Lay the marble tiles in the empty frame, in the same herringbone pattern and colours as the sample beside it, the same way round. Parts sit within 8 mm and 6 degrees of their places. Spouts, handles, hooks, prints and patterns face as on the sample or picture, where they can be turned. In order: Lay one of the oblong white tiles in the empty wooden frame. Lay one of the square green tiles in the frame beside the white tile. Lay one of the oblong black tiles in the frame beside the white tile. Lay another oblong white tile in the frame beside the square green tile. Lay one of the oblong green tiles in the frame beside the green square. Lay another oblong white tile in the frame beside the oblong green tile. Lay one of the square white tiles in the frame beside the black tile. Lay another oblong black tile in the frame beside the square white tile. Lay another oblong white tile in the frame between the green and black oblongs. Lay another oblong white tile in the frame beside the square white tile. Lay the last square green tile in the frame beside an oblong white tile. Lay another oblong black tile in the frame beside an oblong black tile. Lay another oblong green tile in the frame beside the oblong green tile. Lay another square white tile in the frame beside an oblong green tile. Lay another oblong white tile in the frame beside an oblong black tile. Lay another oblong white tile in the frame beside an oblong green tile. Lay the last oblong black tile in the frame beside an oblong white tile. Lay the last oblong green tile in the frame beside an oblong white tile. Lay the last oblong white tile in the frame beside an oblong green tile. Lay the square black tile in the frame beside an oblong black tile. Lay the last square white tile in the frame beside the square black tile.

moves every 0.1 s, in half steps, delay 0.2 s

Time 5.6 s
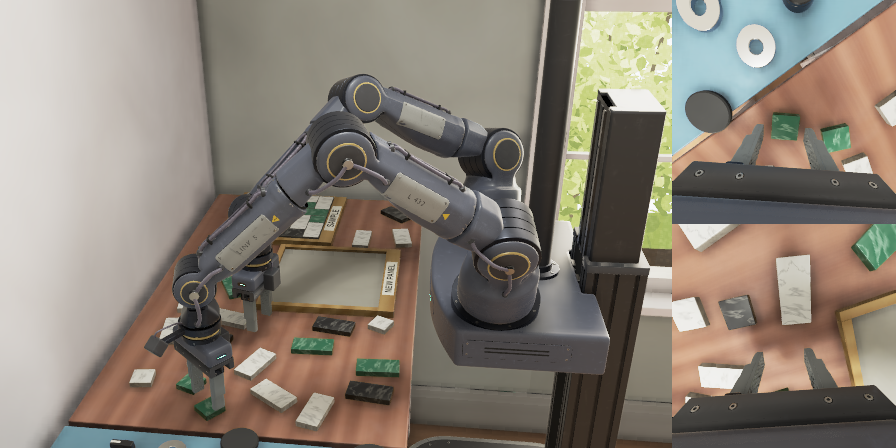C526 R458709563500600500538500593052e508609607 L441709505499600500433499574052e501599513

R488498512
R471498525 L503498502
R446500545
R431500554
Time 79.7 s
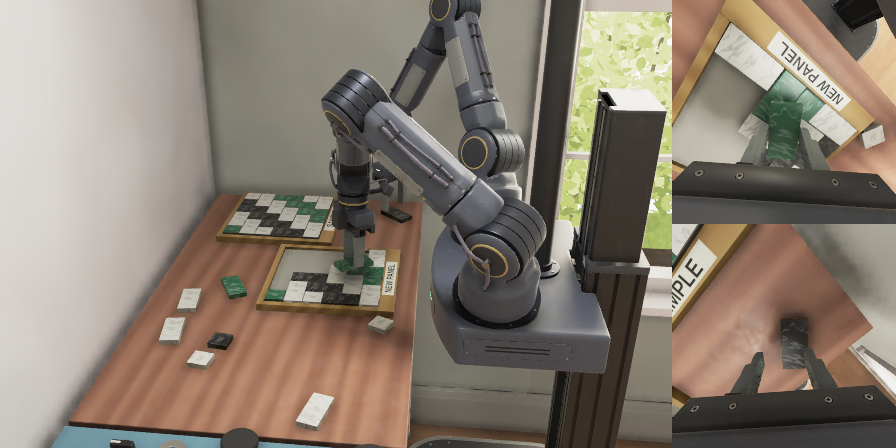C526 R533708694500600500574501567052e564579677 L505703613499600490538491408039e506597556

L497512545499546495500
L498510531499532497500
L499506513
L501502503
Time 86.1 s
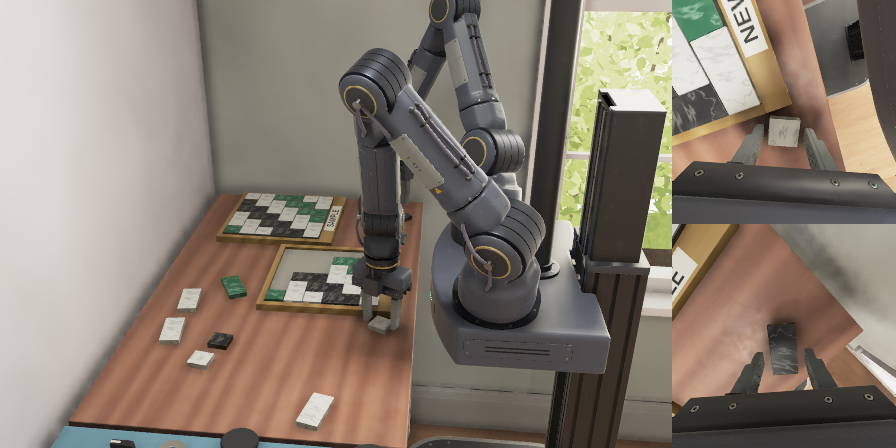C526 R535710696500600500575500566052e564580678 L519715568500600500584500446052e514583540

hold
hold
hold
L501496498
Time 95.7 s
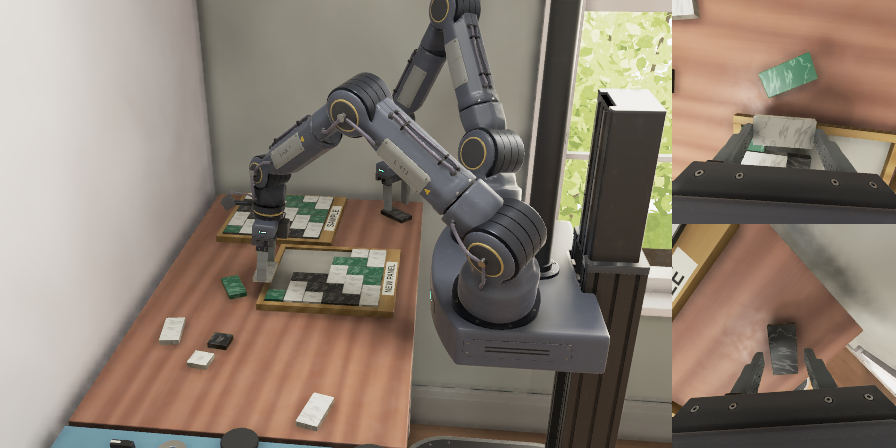C526 R535710696500600500575500566052e564580678 L459705606490599496511506599079e509598565

hold
hold
hold
L500506500
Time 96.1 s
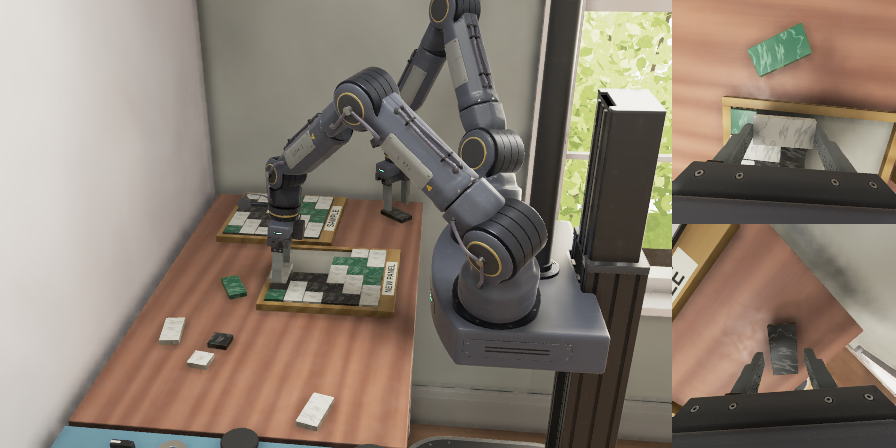C526 R535710696500600500575500566052e564580678 L465707608491599496513505599079e512597567

L500514500497502501500
L501520498
L501518498500500500500
L500514496
L501510494500500500510
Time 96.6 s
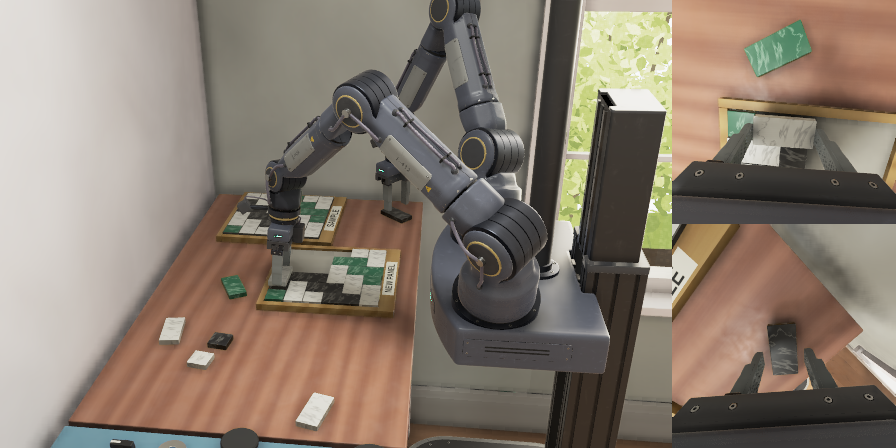C526 R535710696500600500575500566052e564580678 L465710608491599494514507599079e511599568

L500504496500500500508
hold
hold
L502498497
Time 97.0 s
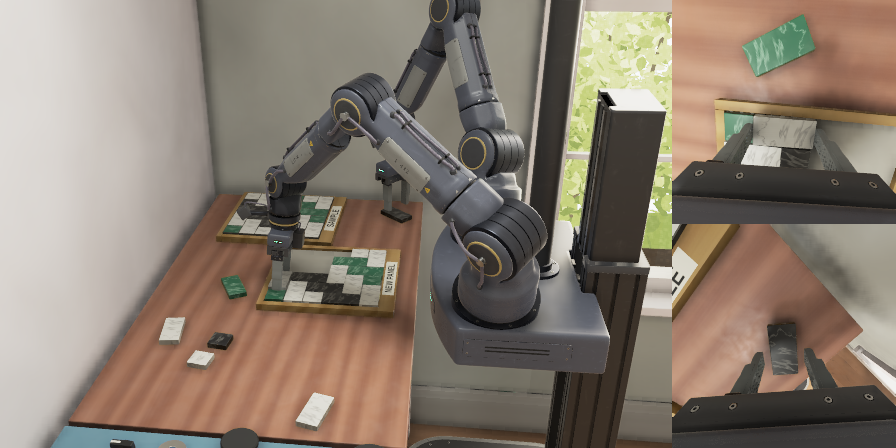C526 R535710696500600500575500566052e564580678 L465712607491599495513506599086e510600568

L502498492
L502496489
L501490494
L499482497500502500500
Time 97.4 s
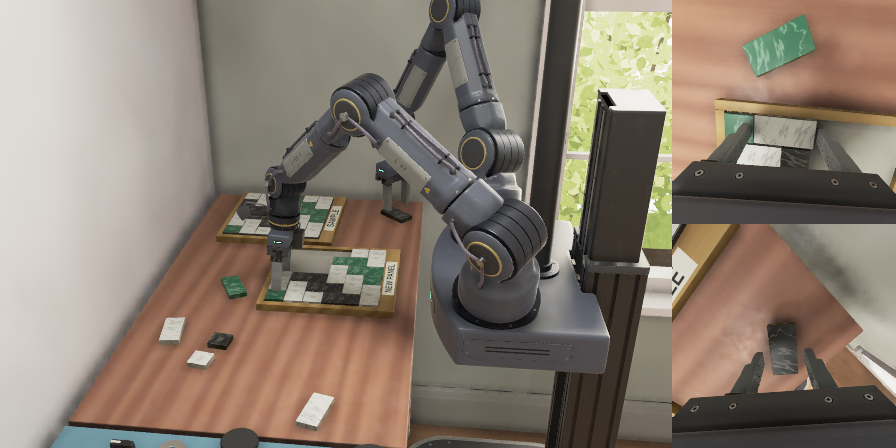C526 R535710696500600500575500566052e564580678 L465712607491599495513506599087e510600568

L491472492500510500500
L476468479499520497465
L455474459498536496500
L436484443499550495500
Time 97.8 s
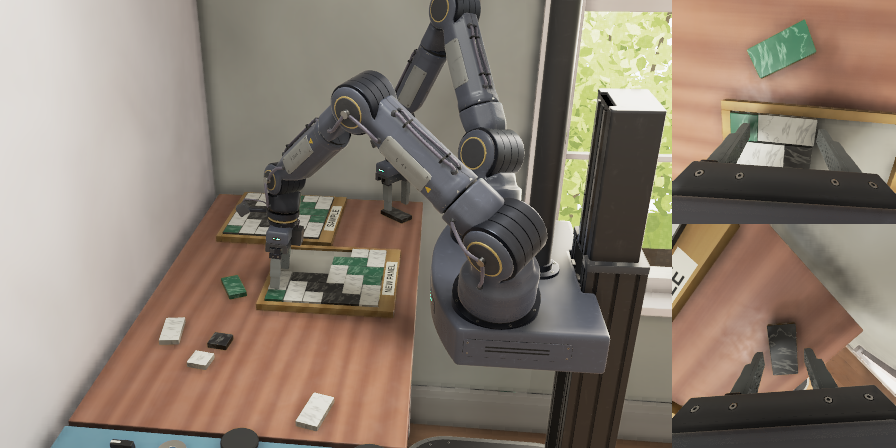C526 R535710696500600500575500566052e564580678 L464708606491599495518507598087e509598564

L420492431500564493500
L405494421498574492500
L401496416498578492500
L405500418499578495500
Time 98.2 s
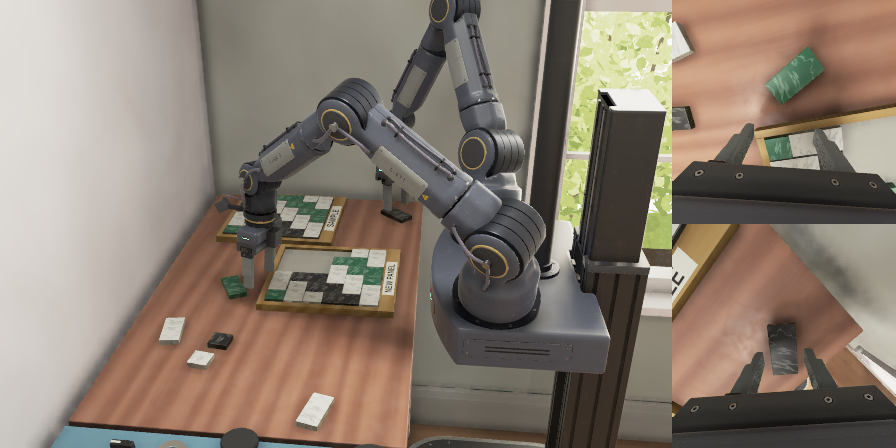C526 R535710696500600500575500566052e564580678 L449705594494600497553506585063e500603551

L403504417500580496500
L404508420501580494500
L410512424501572494500
L424516436500562496500
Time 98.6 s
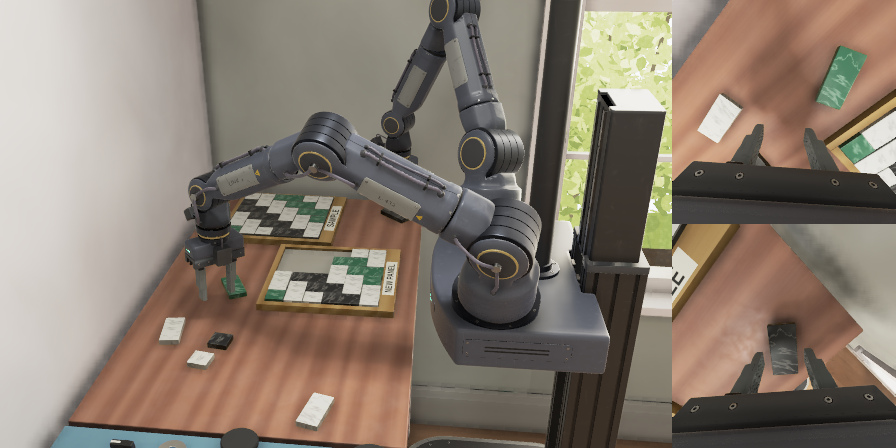C526 R535710696500600500575500566052e564580678 L429705578497600499590503544052e490616540

L446516454501546498500
L463514469502532501500
L482508483502516501500
L494500494
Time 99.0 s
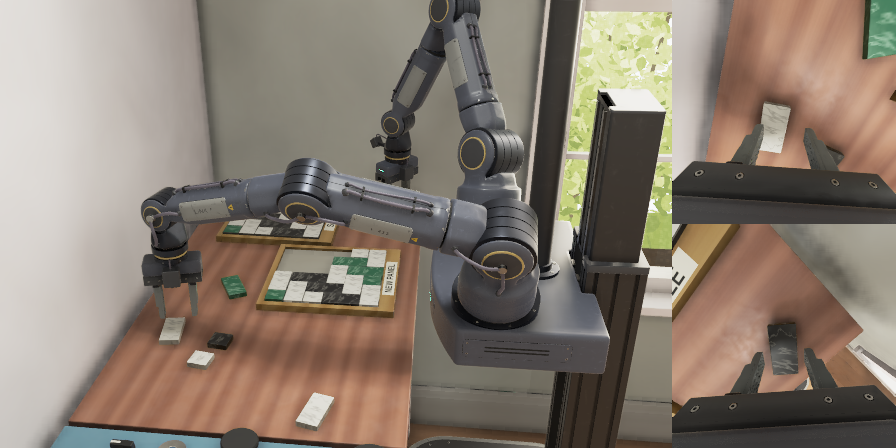C526 R535710696500600500575500566052e565580678 L415709566501600500600499506052e485633539

hold
L503498499499500502500
hold
hold
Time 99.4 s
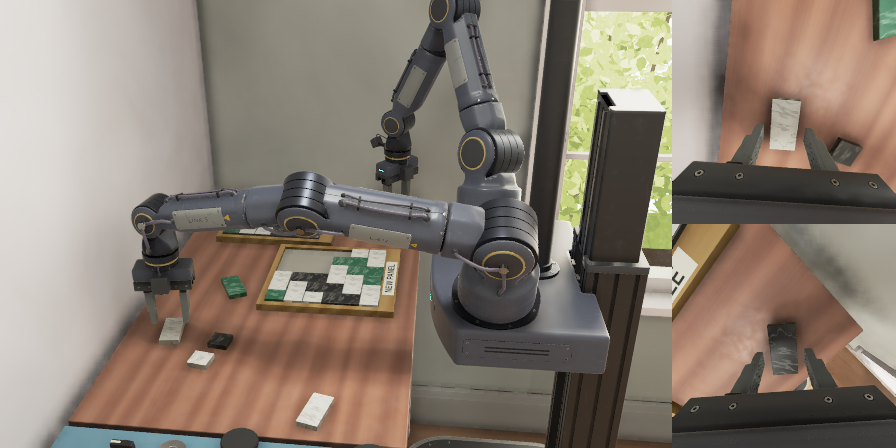C526 R535710696500600500575500566052e565580678 L413710565501600500600499502052e485634539

hold
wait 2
L503496499
hold
hold
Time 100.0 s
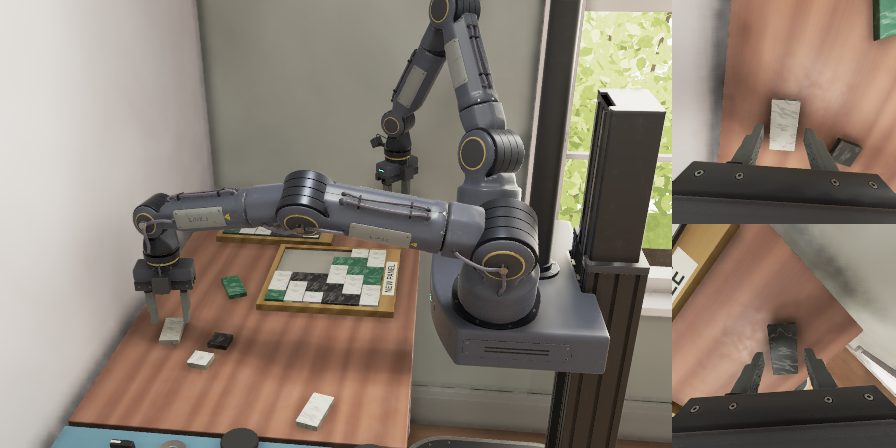C526 R535710696500600500575500566052e564580678 L413710565500600500600500502052e485633539

hold
L502508497
L502518497
L502524497
L502522497
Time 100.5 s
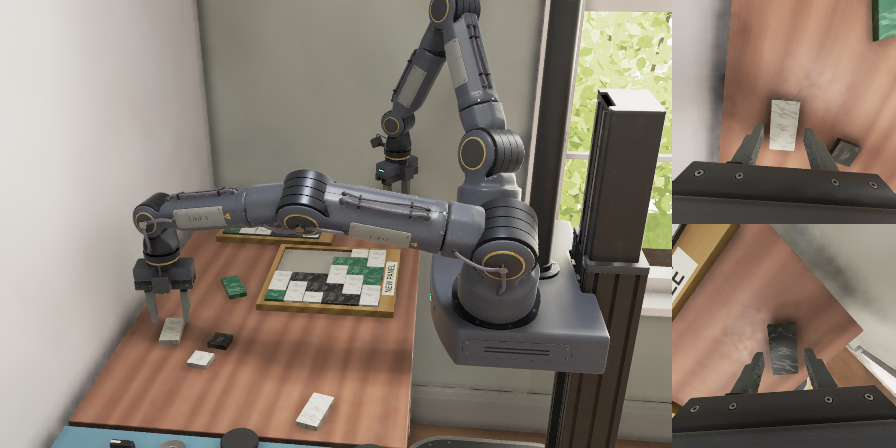C526 R535710696500600500575500566052e564580678 L413710565500600500600500502052e485634539

L502516497
L502508497502500501478
L503502499
L503500499500500500500
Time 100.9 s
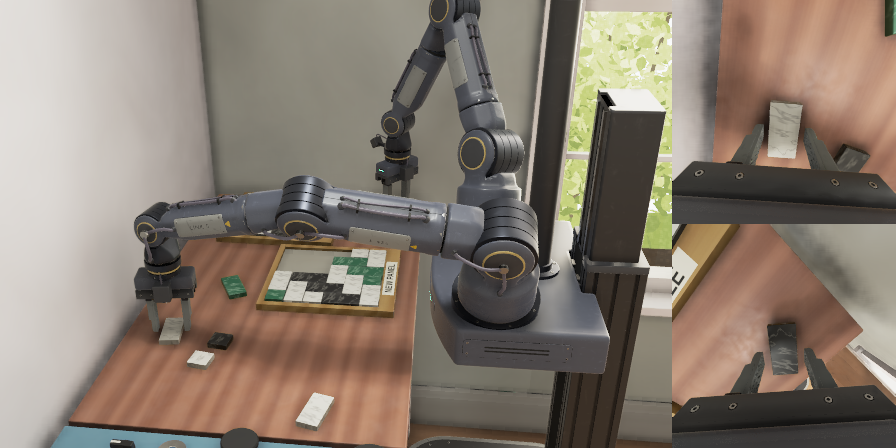C526 R535710696500600500575500566052e564580678 L413715564500600500600500502052e485636539

hold
hold
hold
L504496498
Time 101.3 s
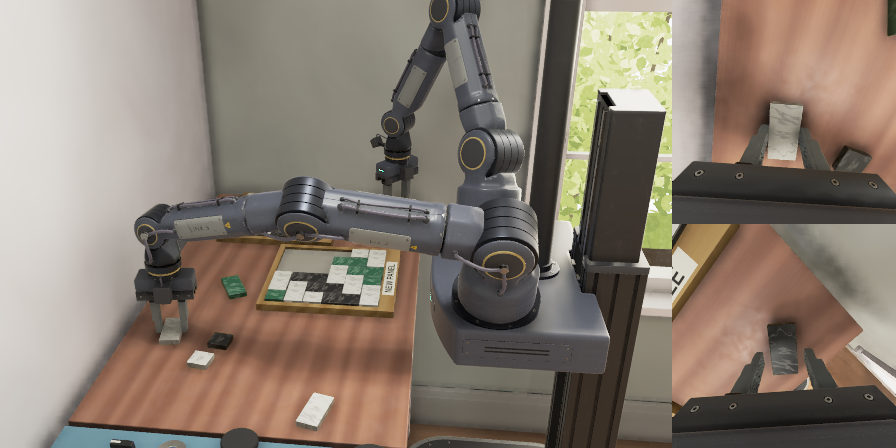C526 R535710696500600500575500566052e565580678 L413715565500600500600500502039e485637539

L504480498
L503462499
L514450508
L530452520501502498500
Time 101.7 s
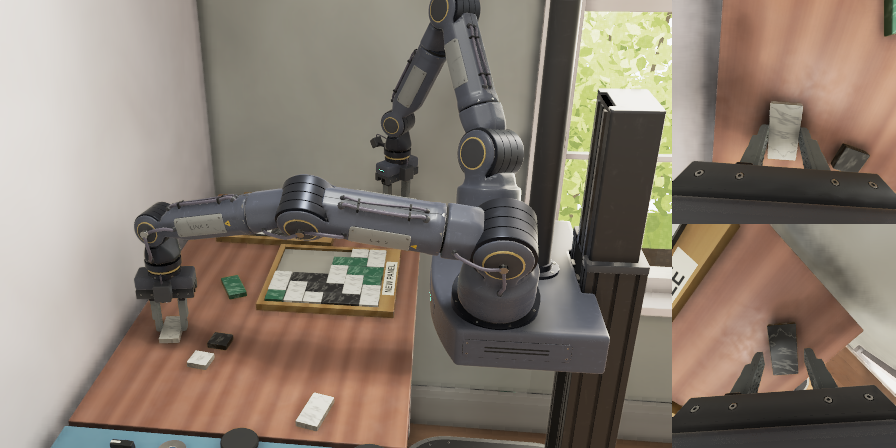C526 R535710696500600500575500566052e564580678 L413712565500600500600500502039e485634539

L550458537501504498500
L570472555500504496500
L587486568500504496500
L597492576500506496500e521446512
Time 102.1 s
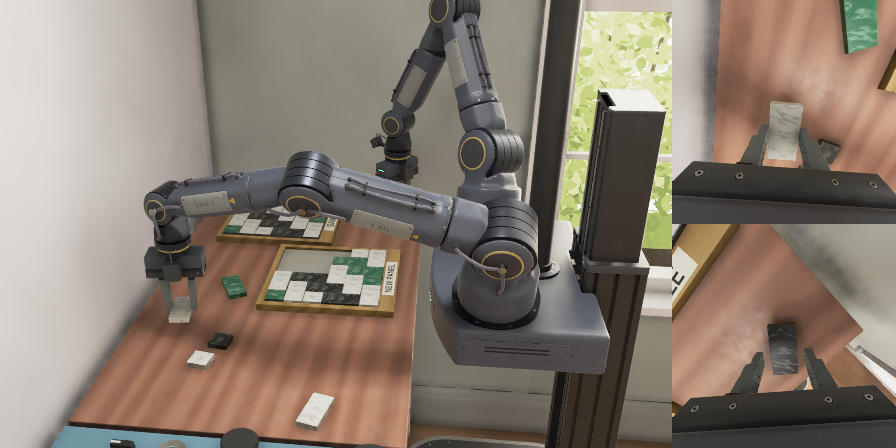C526 R535710696500600500575500566052e565580678 L422704572501600500600499500039e488621538

L604494580500506496500e521452519
L603496582499506495500e522462529
L603498582499506495500
L603498582500506496500
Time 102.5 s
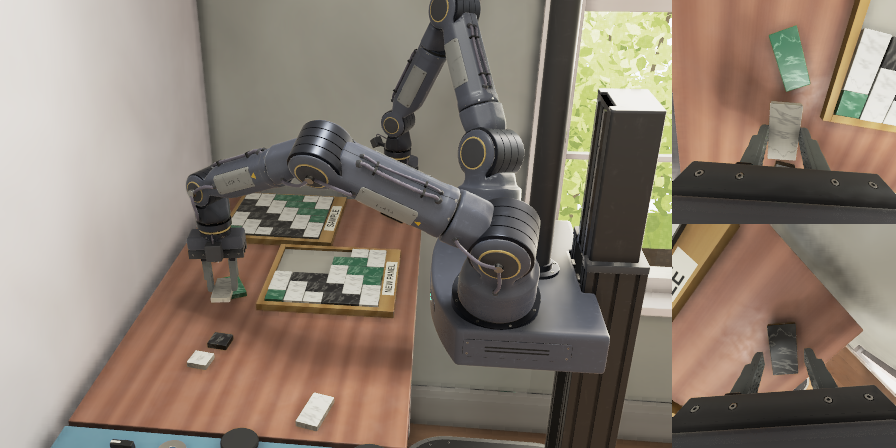C526 R535710696500600500575500566052e564580678 L442703588504600499600496496039e493610542

L604498583501506494500
L602498579501506494500
L604502580500506496500
L600504578500506496500
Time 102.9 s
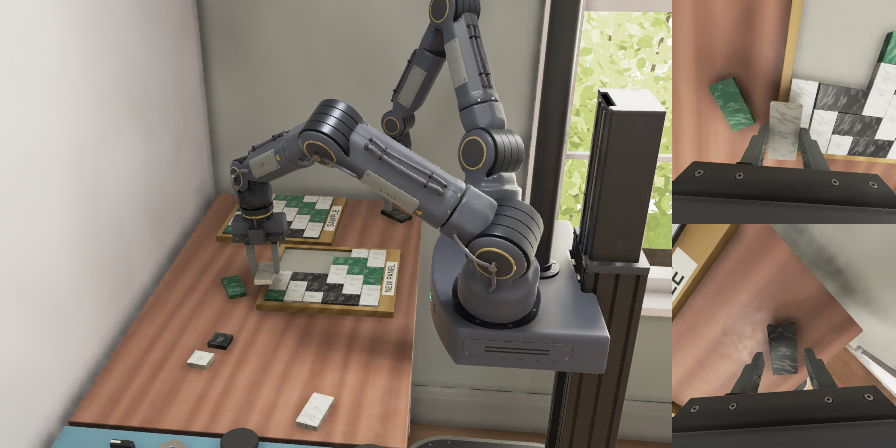C526 R535710696500600500575500566052e564580678 L463703605508600499599492492039e498605550

L593508574500506496500
L580512561500504496500
L558512544
L540512531501502498500
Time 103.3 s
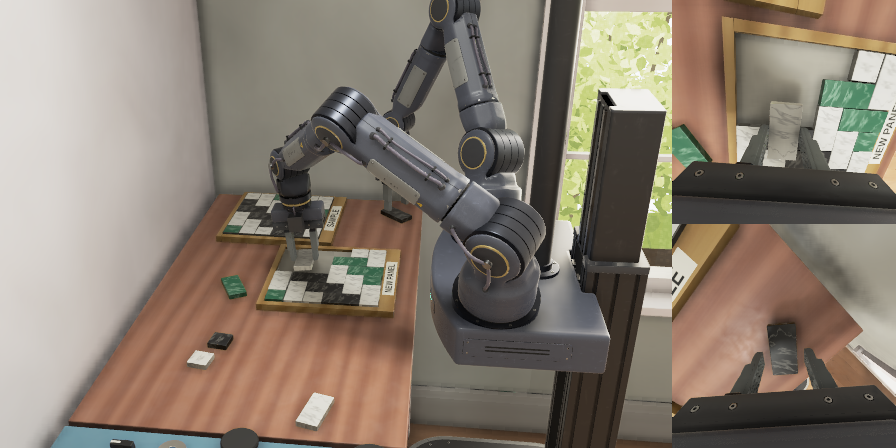C526 R535710696500600500575500566052e564580678 L482705620511599498599489488039e503604561

L520506514
hold
hold
hold
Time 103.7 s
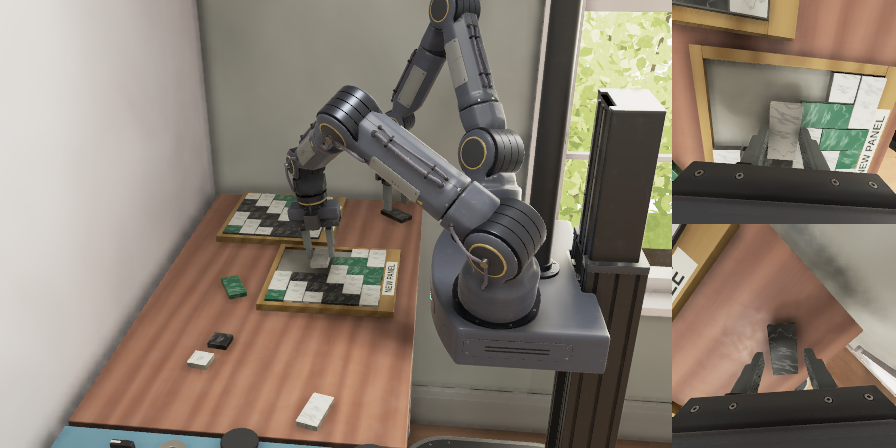C526 R535710696500600500575500566052e564580678 L487707625511599499599488487039e504605564

hold
hold
L499498497
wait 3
R501506498500502500500 L502506497
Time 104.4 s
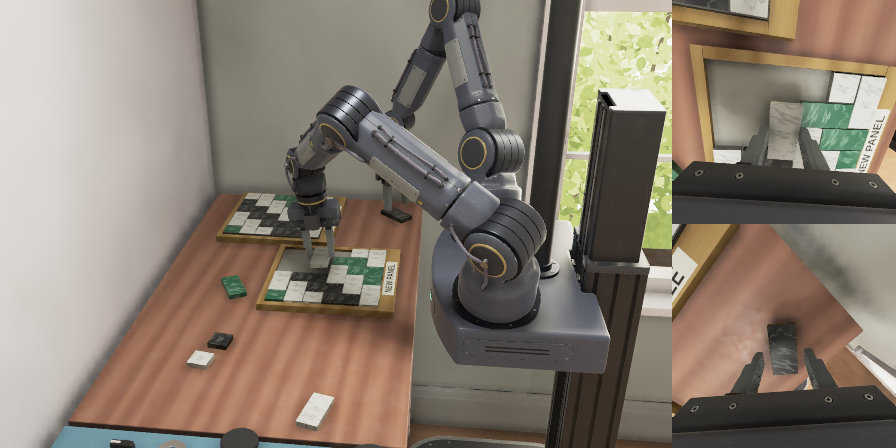C526 R535710696500600500575500566052e564580678 L487707625512599499599488487039e504605564

R502516497 L503514499
R502522497 L503520499501500498500
R502520497 L501520498
R501514498 L503516495
R501508498500500500479 L504510493500500500510
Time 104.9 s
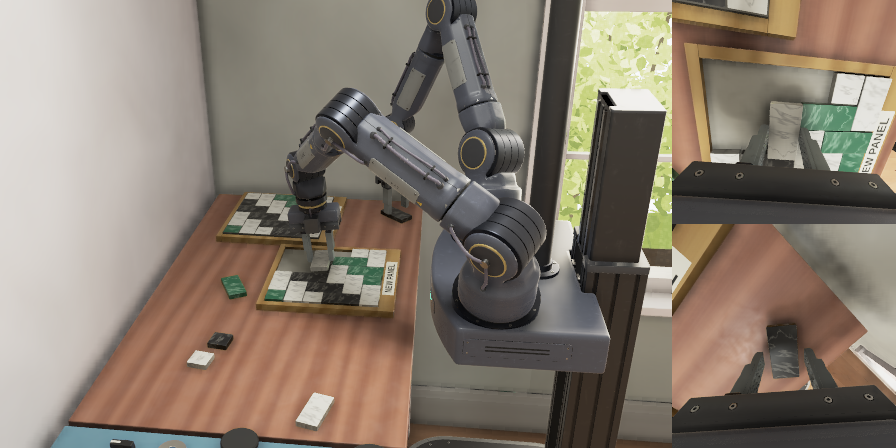C526 R535713696500600500576500565052e562582680 L487709625512599499598488487039e503607565

L505504496500500500508
hold
hold
hold
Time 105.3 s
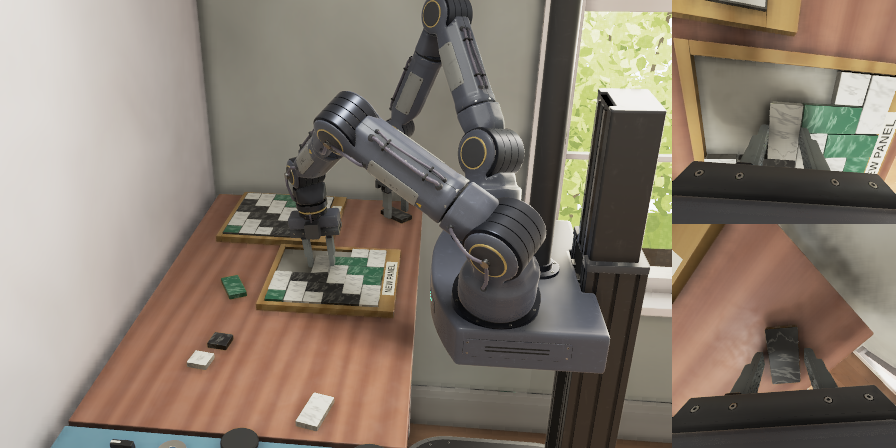C526 R535715696500600500576500565052e561584681 L488712624512599499598488487040e503608565

hold
R501496498
R501482498 L507498497
R501464498 L511496497
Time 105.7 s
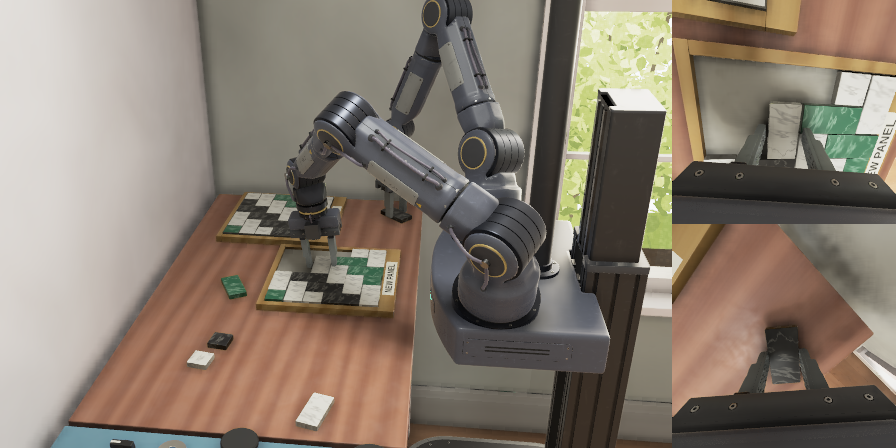C526 R535715696500600500576500565039e561584681 L488712624512599499598488487047e503608565

R498452492500490500500 L508488498
R491448483500478500500 L500480496499500502505
R480460472499460502500 L498472485499492502500
R470474461497446501500 L499470467497480501500
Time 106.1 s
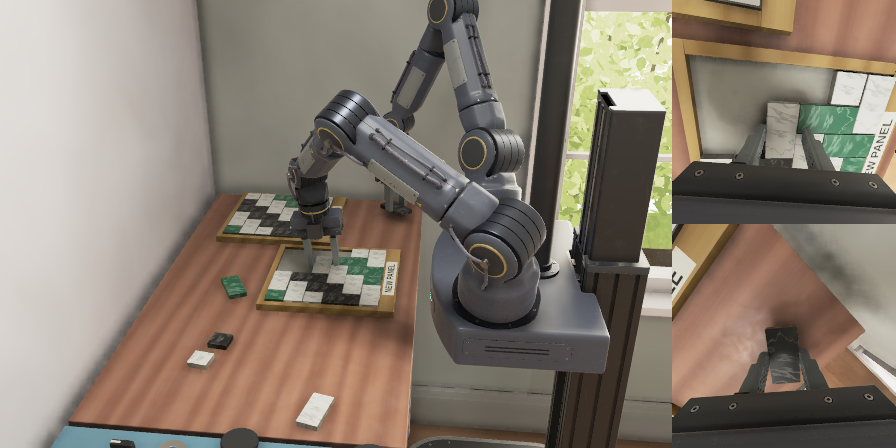C526 R534708695500600500573500568039e566579676 L489711624512599499598488487047e503606565

R461486451497432501500 L501474443496462502500
R457490447499422502500e491506507 L500482421495446504500
R455494443499416502500e488510509 L500488398493432503500
R455498443498416503500 L501494384493424503500
